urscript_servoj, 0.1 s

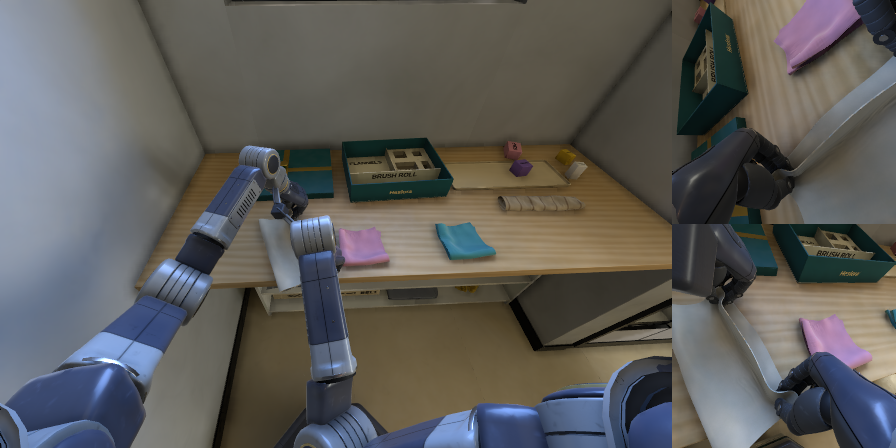R joints -78 45 60 93 -48 -91 53, 457 40 865, -8 38 -92, 73 -60 -31, 0, tips 16 46 121, 21 57 126, 4 55 124, -12 51 122, -28 53 110. L joints 8 60 -40 52 40 -79 -53, 651 112 865, 15 38 -91, -35 88 31, 0, tips 16 -43 123, 21 -55 126, 4 -53 125, -12 -48 122, -28 -50 109. Torso joints 555. Base. Camera 113 -3 1415, 67 -4 -74, -5 -100 0
servoj([-1.3537, 0.7886, 1.0403, 1.6211, -0.8418, -1.5933, 0.9195]) # right
rq_move(255) # right
set_thumb([0.016, 0.046, 0.121]) # right
set_index([0.021, 0.057, 0.126]) # right
set_middle([0.004, 0.055, 0.124]) # right
set_ring([-0.012, 0.051, 0.122]) # right
set_little([-0.028, 0.053, 0.110]) # right
servoj([0.1461, 1.0559, -0.6987, 0.8997, 0.6945, -1.3824, -0.9293]) # left
rq_move(255) # left
set_thumb([0.016, -0.043, 0.123]) # left
set_index([0.021, -0.055, 0.126]) # left
set_middle([0.004, -0.053, 0.125]) # left
set_ring([-0.012, -0.048, 0.122]) # left
set_little([-0.028, -0.050, 0.109]) # left
set_torso([0.555])
set_base([0.000, 0.000, 0.0000])

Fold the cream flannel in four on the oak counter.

servoj([-1.3518, 0.7892, 1.0394, 1.6254, -0.8418, -1.5970, 0.9141]) # right
rq_move(210) # right
set_thumb([0.015, 0.026, 0.124]) # right
set_index([0.021, 0.069, 0.126]) # right
set_middle([0.004, 0.071, 0.126]) # right
set_ring([-0.012, 0.067, 0.122]) # right
set_little([-0.029, 0.071, 0.110]) # right
servoj([0.1389, 1.0614, -0.6976, 0.8918, 0.6944, -1.3807, -0.9271]) # left
rq_move(200) # left
set_thumb([0.015, -0.024, 0.124]) # left
set_index([0.021, -0.069, 0.126]) # left
set_middle([0.004, -0.070, 0.125]) # left
set_ring([-0.013, -0.069, 0.123]) # left
set_little([-0.029, -0.070, 0.110]) # left
